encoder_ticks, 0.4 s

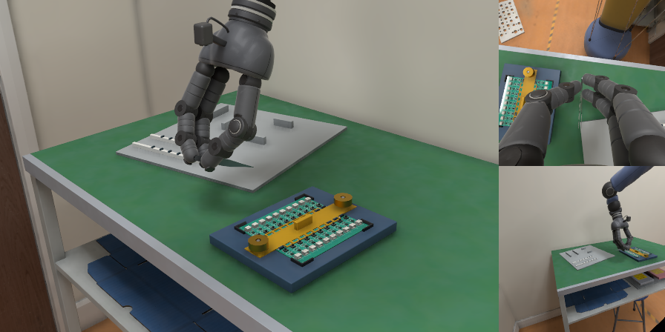R joints 107 17 -131 91 -73 40 49, 691 -143 877, -48 -11 -87, -25 97 2, 0, tips 0 -12 177, 15 10 178, -15 10 178. Torso joints 686. Camera 390 -819 1189, 43 80 -41, 87 -50 -5
3266,2243,556,3082,1222,2506,2606,0,0,-12,177,15,10,178,-15,10,178,686

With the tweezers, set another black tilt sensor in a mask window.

3256,2185,611,3106,1253,2472,2690,0,0,-9,176,15,6,177,-15,7,177,686
